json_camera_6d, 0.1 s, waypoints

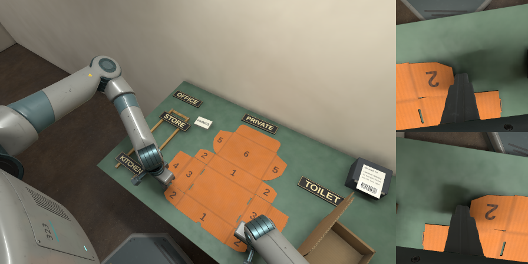R 191 415 826, 9 58 81, -80 -44 41, 0. L -141 231 992, 8 58 81, -80 -45 40, 0. Base. Camera 946, -9 -57 -81
{"right": {"position": [0.191, 0.415, 0.826], "rotation": [-0.592, 0.687, -0.421, -0.800, -0.441, 0.406], "gripper": 0.000}, "left": {"position": [-0.141, 0.231, 0.992], "rotation": [-0.593, 0.684, -0.425, -0.801, -0.447, 0.398], "gripper": 0.000}, "base": [0.000, 0.000, 0.000]}

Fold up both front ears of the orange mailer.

{"right": {"position": [0.159, 0.380, 0.810], "rotation": [-0.602, 0.683, -0.413, -0.793, -0.455, 0.405], "gripper": 0.000}, "left": {"position": [-0.137, 0.234, 0.992], "rotation": [-0.592, 0.690, -0.416, -0.801, -0.445, 0.402], "gripper": 0.000}, "base": [0.000, 0.000, 0.000]}
